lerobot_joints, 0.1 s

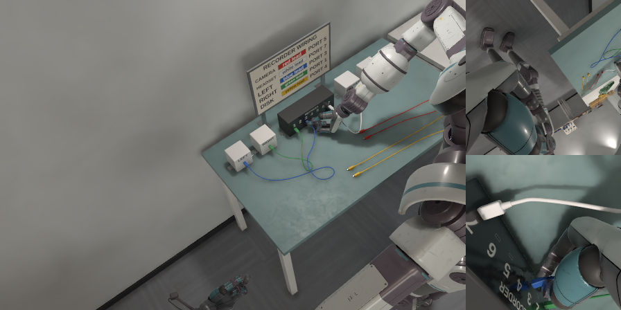R joints 72 70 -110 104 4 -20 -85, 614 -408 44, 96 17 -22, -25 15 -96, 0, tips 12 55 149, 25 73 157, 9 55 79. L joints 60 54 -71 51 142 -115 51, 537 426 216, -49 -77 41, 18 37 91, 11, tips 21 -36 153, 23 -80 155, 9 -54 93. Torso joints 553. Base. Camera 108 778 1560, 40 -47 -79, -88 -44 -19
{"right_j1.pos": 71.9, "right_j2.pos": 70.1, "right_j3.pos": -110.2, "right_j4.pos": 104.1, "right_j5.pos": 3.8, "right_j6.pos": -19.5, "right_j7.pos": -85.1, "right_grip.pos": 0, "right_thumb_x.pos": 12.0, "right_thumb_y.pos": 55.4, "right_thumb_z.pos": 149.2, "right_index_x.pos": 24.8, "right_index_y.pos": 73.0, "right_index_z.pos": 156.7, "right_middle_x.pos": 8.9, "right_middle_y.pos": 55.4, "right_middle_z.pos": 78.6, "left_j1.pos": 59.7, "left_j2.pos": 54.3, "left_j3.pos": -70.7, "left_j4.pos": 51.3, "left_j5.pos": 141.7, "left_j6.pos": -114.8, "left_j7.pos": 51.3, "left_grip.pos": 9, "left_thumb_x.pos": 21.0, "left_thumb_y.pos": -35.6, "left_thumb_z.pos": 153.5, "left_index_x.pos": 23.3, "left_index_y.pos": -80.0, "left_index_z.pos": 155.1, "left_middle_x.pos": 8.8, "left_middle_y.pos": -54.1, "left_middle_z.pos": 92.7, "t1.pos": 553.3, "forward.pos": 0.0, "left.pos": 0.0, "turn_left.pos": 0.0}

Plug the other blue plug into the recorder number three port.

{"right_j1.pos": 75.1, "right_j2.pos": 69.3, "right_j3.pos": -112.9, "right_j4.pos": 104.0, "right_j5.pos": 7.1, "right_j6.pos": -22.0, "right_j7.pos": -88.3, "right_grip.pos": 0, "right_thumb_x.pos": 25.0, "right_thumb_y.pos": 80.9, "right_thumb_z.pos": 138.1, "right_index_x.pos": 31.5, "right_index_y.pos": 32.0, "right_index_z.pos": 137.3, "right_middle_x.pos": 8.9, "right_middle_y.pos": 55.4, "right_middle_z.pos": 78.5, "left_j1.pos": 59.7, "left_j2.pos": 53.9, "left_j3.pos": -70.8, "left_j4.pos": 50.6, "left_j5.pos": 141.5, "left_j6.pos": -115.1, "left_j7.pos": 51.1, "left_grip.pos": 9, "left_thumb_x.pos": 21.3, "left_thumb_y.pos": -36.1, "left_thumb_z.pos": 153.4, "left_index_x.pos": 23.2, "left_index_y.pos": -80.0, "left_index_z.pos": 155.0, "left_middle_x.pos": 8.8, "left_middle_y.pos": -54.0, "left_middle_z.pos": 92.4, "t1.pos": 554.0, "forward.pos": 0.1, "left.pos": 0.0, "turn_left.pos": 0.0}
